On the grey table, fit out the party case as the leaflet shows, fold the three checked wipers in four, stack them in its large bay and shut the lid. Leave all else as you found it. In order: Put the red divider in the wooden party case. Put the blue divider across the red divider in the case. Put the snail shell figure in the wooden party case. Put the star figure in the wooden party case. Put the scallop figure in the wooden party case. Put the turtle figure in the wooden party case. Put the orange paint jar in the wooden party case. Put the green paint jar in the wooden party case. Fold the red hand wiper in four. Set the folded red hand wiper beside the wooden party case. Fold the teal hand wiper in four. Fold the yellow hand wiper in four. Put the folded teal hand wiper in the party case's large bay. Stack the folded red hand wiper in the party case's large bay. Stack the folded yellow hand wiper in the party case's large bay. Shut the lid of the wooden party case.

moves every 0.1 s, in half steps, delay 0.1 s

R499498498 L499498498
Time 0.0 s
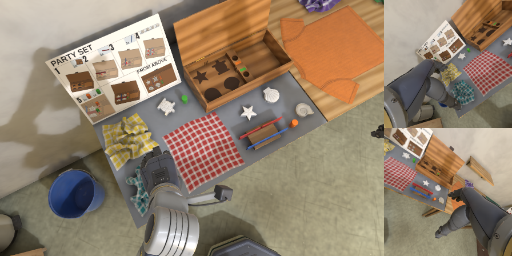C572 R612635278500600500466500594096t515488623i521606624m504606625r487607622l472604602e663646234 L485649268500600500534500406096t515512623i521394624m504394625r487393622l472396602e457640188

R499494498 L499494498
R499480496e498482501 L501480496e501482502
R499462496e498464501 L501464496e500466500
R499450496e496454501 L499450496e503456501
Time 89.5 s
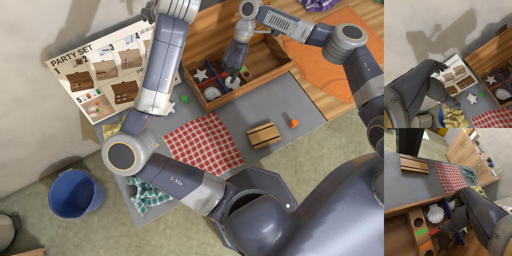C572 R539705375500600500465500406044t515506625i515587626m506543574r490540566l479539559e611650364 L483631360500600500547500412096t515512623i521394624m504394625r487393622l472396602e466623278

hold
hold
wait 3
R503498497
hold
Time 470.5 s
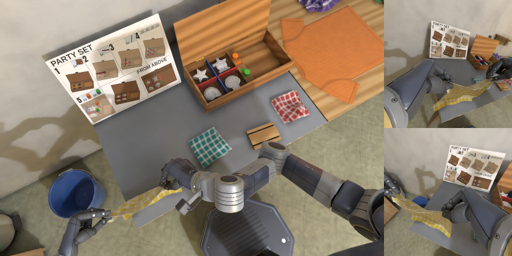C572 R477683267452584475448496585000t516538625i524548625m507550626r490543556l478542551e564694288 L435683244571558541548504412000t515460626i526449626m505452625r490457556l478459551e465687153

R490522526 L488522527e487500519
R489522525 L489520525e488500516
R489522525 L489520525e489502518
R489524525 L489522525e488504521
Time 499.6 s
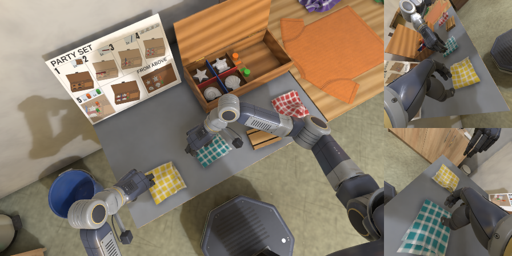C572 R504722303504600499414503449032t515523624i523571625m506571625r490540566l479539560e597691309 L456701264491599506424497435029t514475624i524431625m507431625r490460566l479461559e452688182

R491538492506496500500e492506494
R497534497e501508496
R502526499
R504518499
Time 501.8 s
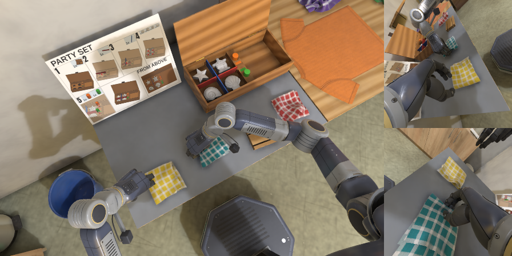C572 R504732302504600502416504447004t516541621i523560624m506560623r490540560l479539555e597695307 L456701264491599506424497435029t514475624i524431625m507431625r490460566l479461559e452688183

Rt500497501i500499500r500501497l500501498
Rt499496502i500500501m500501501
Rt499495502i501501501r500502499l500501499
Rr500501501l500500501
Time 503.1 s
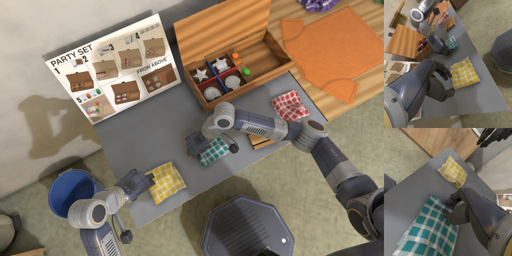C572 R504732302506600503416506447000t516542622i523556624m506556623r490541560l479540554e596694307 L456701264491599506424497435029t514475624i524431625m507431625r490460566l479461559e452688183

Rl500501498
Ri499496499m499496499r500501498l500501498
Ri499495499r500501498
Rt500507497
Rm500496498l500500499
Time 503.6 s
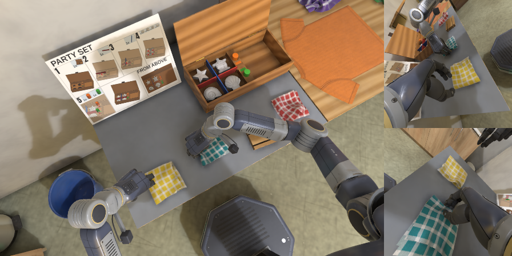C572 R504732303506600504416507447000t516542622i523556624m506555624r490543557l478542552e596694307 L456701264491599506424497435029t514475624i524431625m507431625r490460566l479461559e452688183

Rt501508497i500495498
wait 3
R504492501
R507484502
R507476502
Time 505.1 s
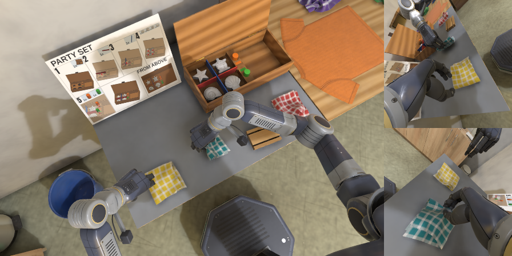C572 R508718305503600501415503447000t516542622i524555624m506555624r490543556l478542551e599691310 L456701264491599506424497435029t514475624i524431625m507431625r490460566l479461559e452688183

R513476506499502503500e508494504
R509482503e507498502
R508486504499500503500e505496503
hold
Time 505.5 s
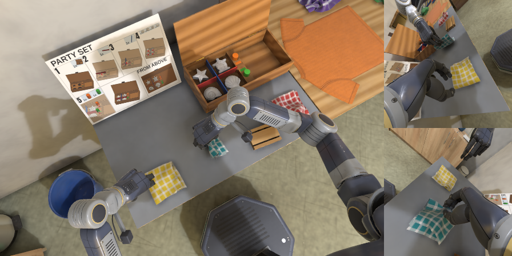C572 R510714307501600500414501448000t516542622i524555624m506555624r490543556l478542551e601689311 L456701264491599506424497435029t514475624i524431625m507431625r490460566l479461559e452688183

hold
hold
hold
R507488502500502500500
R513476506501506502500
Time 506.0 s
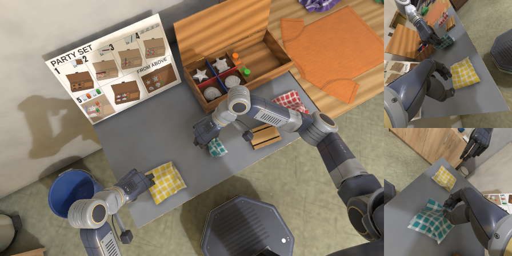C572 R510713307500600500414500448000t516542622i524555624m506555624r490543556l478542551e602689311 L456701264491599506424497435029t514475624i524431625m507431625r490460566l479461559e452688183

R518462511499508503500
R521454514499510503500
R524450515499510503500
R524450515499510503500
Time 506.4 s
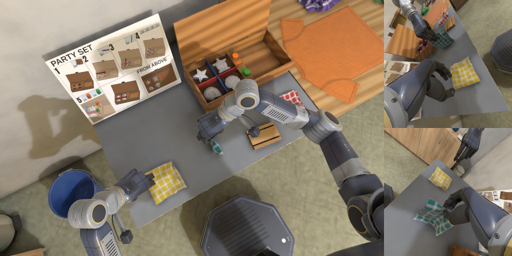C572 R514705310499600499411499454000t516542622i524555624m506555624r490543556l478542551e604687312 L456701264491599506424497435029t514475624i524431625m507431625r490460566l479461559e452688183

R527454519499512503500
R528460521499516503500
R531466526499518503500
R534472527501520502500e533490504
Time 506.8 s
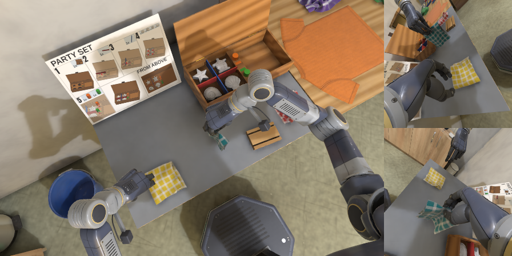C572 R519695314496600499407496463000t516542622i524555624m506555624r490543556l478542551e608684314 L456701264491599506424497435029t514475624i524431625m507431625r490460566l479461559e452688183

R536476528501522502500e535492504
R534476529499522503500e532496500
R535476531499522503500e529498499
R535476531501522502500e529496499
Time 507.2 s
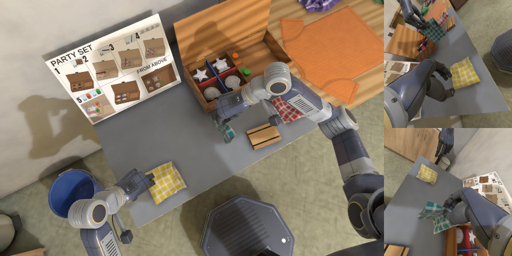C572 R526690321494600499402494479000t516542622i524555624m506555624r490543556l478542551e615683314 L456701264491599506424497435029t514475624i524431625m507431625r490460566l479461559e452688183

R536478528501522502500e529496499
R534476527501522502500e527494500
R531478526501520502500
R528482522499518503500
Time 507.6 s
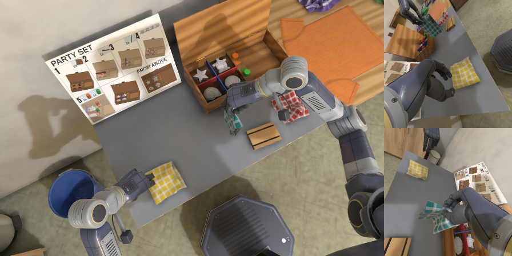C572 R533685327493600500400493496000t516542622i524555624m506555624r490543556l478542551e621682314 L456701264491599506424497435029t514475624i524431625m507431625r490460566l479461559e452688183

R522486516499514503500
R514490510500510500500
R508494504
hold
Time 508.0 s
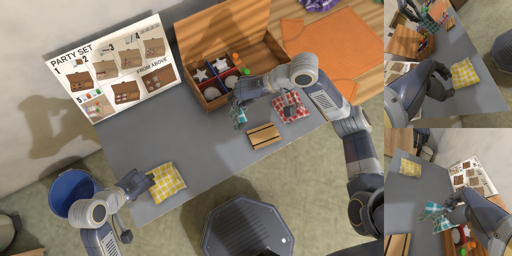C572 R537683331492600500400492505000t516542622i524555624m506555624r490543556l478542551e625681314 L456701264490599506424497435029t514475624i524431625m507431625r490460566l479461559e452688183

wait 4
R499500498
hold
hold
hold
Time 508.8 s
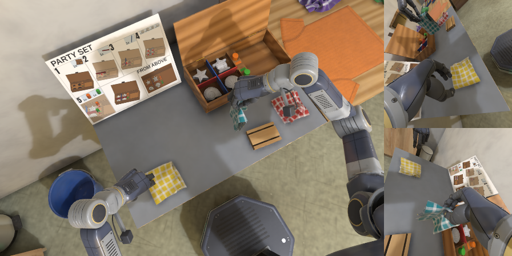C572 R537683331492600500400492505000t516542622i524555624m506555624r490543556l478542551e625681314 L456701264490599506424497435029t514475624i524431625m507431625r490460566l479461559e452688183

hold
hold
hold
hold
R511496509501506502500 L496496493
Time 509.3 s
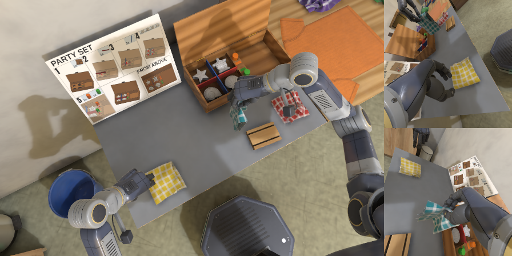C572 R537683331492600500400492505000t516542622i524555624m506555624r490543556l478542551e625681314 L456701264490599506424497435029t514475624i524431625m507431625r490460566l479461559e452688183

R521494521501512502500 L488494489501498497500
R531494532500518500500 L480494483
R539492542500524500500 L474492479501498496500
R542490547500528500500 L472490478501498496500
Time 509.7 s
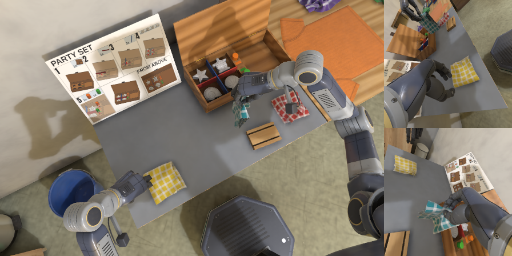C572 R541682336492600501402492515000t516542622i524555624m506555624r490543556l478542551e629681313 L453700262492599506425498434029t514475624i524431625m507431625r490460566l479461559e453688181

R544490547500528500500e528490495 L472492478501498496500
R544490545500526500500e526488496 L474492477501498496500
R542490545502526499500e522490497 L473492475501498496500e497482478
R542490547502526499500e518492496 L471490476503496495500e493472473
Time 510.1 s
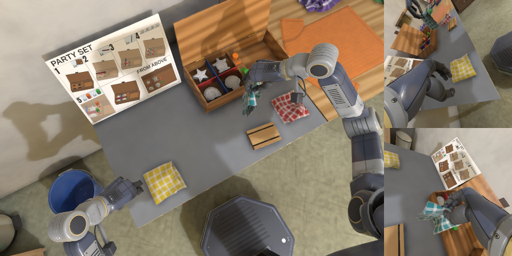C572 R549680346492600503406492533000t516542622i524555624m506555624r490543556l478542551e633680312 L448699257495600507425501433029t514475624i524431625m507431625r490460566l479461559e453687179

R542490545500526500500e516490497 L472490478501496496500e496478480
R542492545500528500500 L472492478501498496500e497486490
R542492547500528500500 L472492478501498496500e498490492
R539492550500526500500 L474492477501498496500e496482489
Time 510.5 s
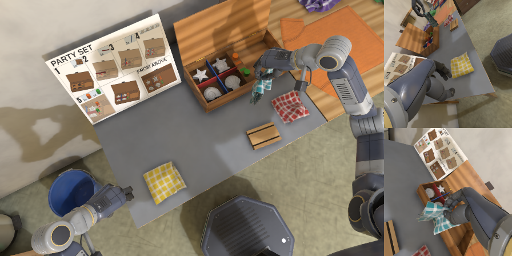C572 R558678356493600504414492551000t516542622i524555624m506555624r490543556l478542551e637678311 L441697253499600508427505432029t514475624i524431625m507431625r490460566l479461559e452683174

R533494552502524499500 L474490477501498496500e496472482
R529498558502524499500 L472490478503498495500e496476487
R526498563500524500500 L471492476503498495500
R523500564499524498500 L472492478501498496500
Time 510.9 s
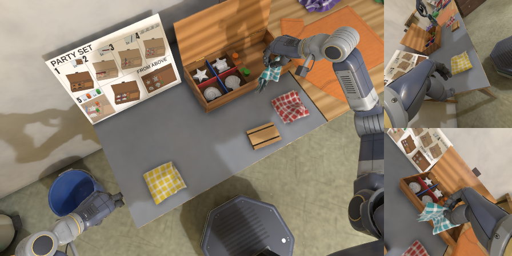C572 R566677368494600506426492567000t516542622i524555624m506555624r490543556l478542551e638675312 L435695248503600509428508431029t514475624i524431625m507431625r490460566l479461559e451678171

R521500565499524498500 L472492478501498496500e496478493
R523500566500522500500 L472492478501498496500e494468489
R523500564502522499500 L474490477501496496500e496474493
R520500557502520499500 L476490478501496496500
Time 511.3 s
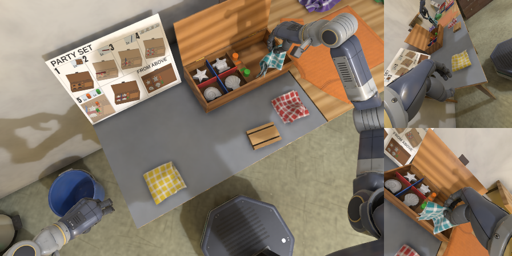C572 R570678383495600505439493579000t516542622i524555624m506555624r490543556l478542551e635671314 L429694243506599510430511430029t514475624i524431625m507431625r490460566l479461559e451674169

R516500550500518500500 L479494481
R512500538500514500500 L485496486499500498500
R510500526502510499500 L491496490
R508500512 L496496495
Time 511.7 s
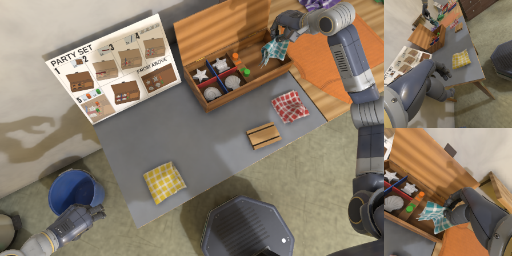C572 R574678394497600506449494586000t516542622i524555624m506555624r490543556l478542551e631667316 L424693239509599510431514428029t514475624i524431625m507431625r490460566l479461559e450672169

hold
hold
hold
hold
